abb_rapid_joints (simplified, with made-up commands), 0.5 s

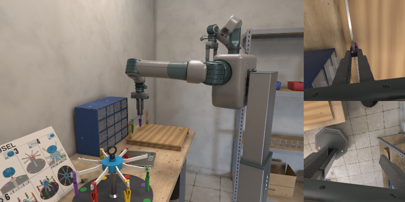R joints 134 68 -85 126 -46 114 -110, 338 -354 548, 0 0 -100, 0 -100 0, 128. L joints 95 21 -110 80 97 -73 -11, 685 104 176, 0 0 -100, -93 -36 0, 15. Torso joints 895. Base. Camera -336 1221 571, 62 -76 -19, -78 -63 0
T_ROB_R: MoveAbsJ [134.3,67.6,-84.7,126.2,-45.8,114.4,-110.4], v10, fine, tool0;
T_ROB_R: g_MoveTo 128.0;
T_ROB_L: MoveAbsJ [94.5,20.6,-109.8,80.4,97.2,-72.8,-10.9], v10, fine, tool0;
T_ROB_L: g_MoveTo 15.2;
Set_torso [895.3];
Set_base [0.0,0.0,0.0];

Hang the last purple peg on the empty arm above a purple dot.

T_ROB_L: MoveAbsJ [95.6,21.0,-109.3,82.2,97.5,-73.6,-9.6], v20, fine, tool0;
T_ROB_L: g_MoveTo 0.0;
Set_base [-0.1,0.1,0.0];
